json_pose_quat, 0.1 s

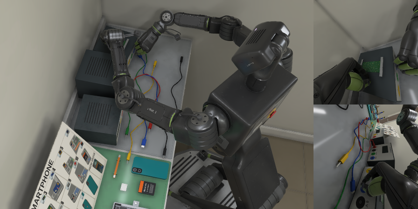R 616 -52 43, 51 31 -80, -48 88 4, 0, tips 18 40 123, 17 52 125, 6 45 63, -10 43 56, -22 42 51. L 677 47 97, 4 -4 -100, -89 46 -5, 0, tips 16 -39 124, 16 -57 126, 6 -44 75, -10 -40 66, -21 -39 59. Base. Camera -183 754 1345, 33 -43 -84, -70 -71 8
{"right": {"position": [0.616, -0.052, 0.043], "rotation": [0.301, -0.227, 0.921, 0.094], "gripper": 0.000, "thumb": [0.018, 0.040, 0.123], "index": [0.017, 0.052, 0.125], "middle": [0.006, 0.045, 0.063], "ring": [-0.010, 0.043, 0.056], "little": [-0.022, 0.042, 0.051]}, "left": {"position": [0.677, 0.047, 0.097], "rotation": [0.007, -0.521, 0.853, -0.026], "gripper": 0.000, "thumb": [0.016, -0.039, 0.124], "index": [0.016, -0.057, 0.126], "middle": [0.006, -0.044, 0.075], "ring": [-0.010, -0.040, 0.066], "little": [-0.021, -0.039, 0.059]}, "base": [0.000, 0.000, 0.000]}

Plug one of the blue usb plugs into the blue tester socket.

{"right": {"position": [0.618, -0.052, 0.041], "thumb": [0.016, 0.044, 0.122], "index": [0.018, 0.047, 0.123]}, "left": {"position": [0.675, 0.049, 0.072], "rotation": [0.005, -0.524, 0.851, -0.021], "thumb": [0.021, -0.040, 0.124]}}
